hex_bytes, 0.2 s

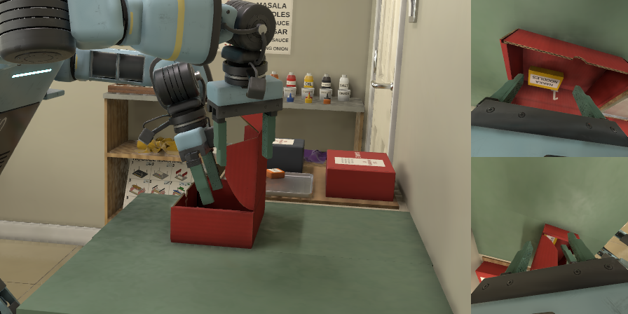R 23 212 1042, 4 99 17, -91 10 -40, 70. L -33 312 1184, 34 94 -5, 13 1 99, 98. Base. Camera 1192, 1 20 98, 100 -4 0

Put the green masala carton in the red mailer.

8008008008008008005C58C196C6F07F98237EA230800800800
